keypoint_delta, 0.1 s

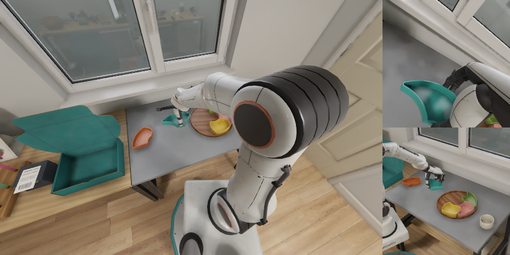R -72 623 545, 1 100 -1, -14 1 99, 90, tips 22 10 177, 34 122 178, 9 122 178, -14 61 79, -31 60 72. Base. Camera 727, 0 80 60, 100 0 0

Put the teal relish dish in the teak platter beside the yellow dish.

R503499511505501518493499487t501532497i499484499m500484498r500500500l501499501 B500500500
